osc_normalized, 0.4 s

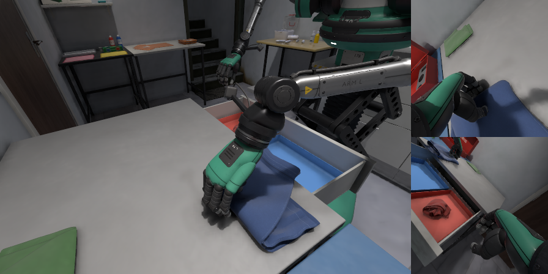R 385 -316 186, 20 10 -97, 87 45 23, 35, tips 15 22 124, 21 72 125, 4 72 125, -13 73 121, -28 75 109. L 685 258 165, -16 -1 -99, -98 -10 16, 36, tips 15 -22 124, 21 -73 125, 4 -73 125, -13 -74 122, -27 -75 109. Base. Camera 811 483 487, -28 -77 -57, -93 37 -5

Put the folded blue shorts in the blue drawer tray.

[0.000, 0.000, 0.000, 0.000, 0.000, 0.000, 0.27, 0.000, 0.000, 0.000, 0.000, 0.000, 0.000, 0.000, 0.000, 0.000, 0.000, 0.000, 0.000, 0.000, 0.000, 0.000, 0.000, -0.001, -0.024, 0.000, 0.000, 0.000, 0.21, 0.000, 0.000, 0.000, 0.000, 0.000, 0.000, 0.000, 0.000, 0.000, 0.000, 0.000, 0.000, 0.000, 0.000, 0.000, 0.000, 0.000, 0.000]
